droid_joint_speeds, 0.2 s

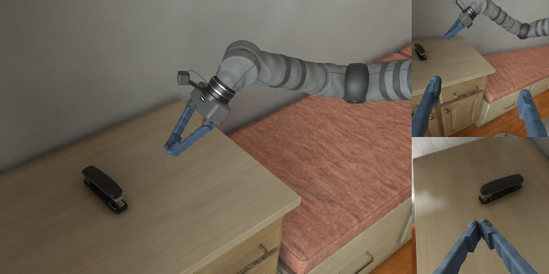R joints 53 27 -43 92 -150 85 -26, 692 -78 972, 50 46 -73, 70 -72 2, 0. L joints -13 38 42 135 -99 105 -73, 338 273 1078, 35 -87 -35, -93 -37 -1, 124. Camera 345 633 1668, 27 -72 -64, -94 -33 -2

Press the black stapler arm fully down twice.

[0.44, -0.20, -0.60, -0.66, 0.21, -0.34, 0.44, 1.00, 0.00, 0.00, 0.00, 0.00, 0.00, 0.00, 0.00, 0.00]
